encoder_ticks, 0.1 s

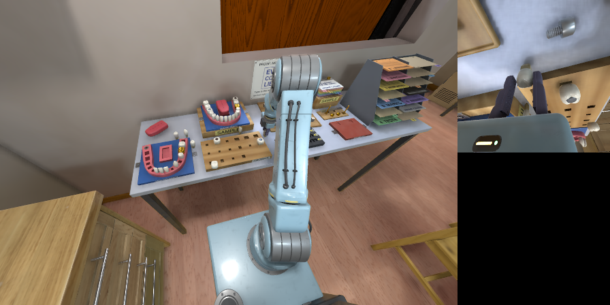R joints 15 39 -8 99 -6 49 -123, 555 -187 952, 0 -1 -100, -99 11 0, 30. Torso joints 553. Base. Head -14 51. Camera 14 166 1534, 61 -16 -78, -25 -97 0
2220,2487,1958,3179,1981,2608,645,30,553,0,0,2048,1885,2628

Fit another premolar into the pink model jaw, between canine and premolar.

2220,2488,1958,3178,1981,2608,645,18,553,0,0,2048,1885,2628
